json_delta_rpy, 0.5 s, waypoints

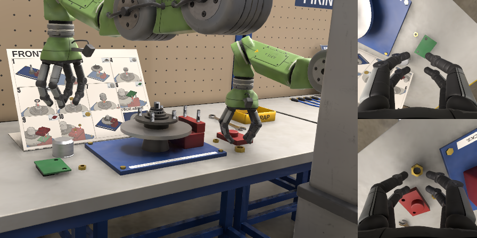R 441 -208 37, 0 -1 -100, 46 89 -1, 37, tips 19 -26 147, 18 26 147, -18 27 147, -18 -26 147. L 523 292 169, 0 -1 -100, -50 87 -1, 31, tips 18 23 147, 18 -23 147, -18 -24 147, -18 24 147. Base. Camera -407 579 364, 81 -54 -24, -55 -84 5

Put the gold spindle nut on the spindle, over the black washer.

{"right": {"position": {"x": -0.1, "y": -0.4, "z": -21.0}, "rotation": {"roll": 0.0, "pitch": -0.1, "yaw": 0.0}, "thumb": {"thumb_x": 0.0, "thumb_y": 0.3, "thumb_z": -0.1}, "index": {"index_x": 0.0, "index_y": 0.3, "index_z": 0.1}, "middle": {"middle_x": 0.0, "middle_y": 0.3, "middle_z": 0.1}, "ring": {"ring_x": 0.0, "ring_y": -0.3, "ring_z": 0.1}}, "left": {"position": {"x": 0.2, "y": 0.0, "z": 0.0}, "thumb": {"thumb_x": 0.0, "thumb_y": 0.1, "thumb_z": 0.0}, "index": {"index_x": 0.0, "index_y": -0.8, "index_z": 0.4}, "middle": {"middle_x": 0.0, "middle_y": 0.0, "middle_z": 0.2}, "ring": {"ring_x": 0.0, "ring_y": -0.1, "ring_z": 0.2}}, "base": {"forward": -0.1, "left": 0.1, "turn_left": 0.0}}
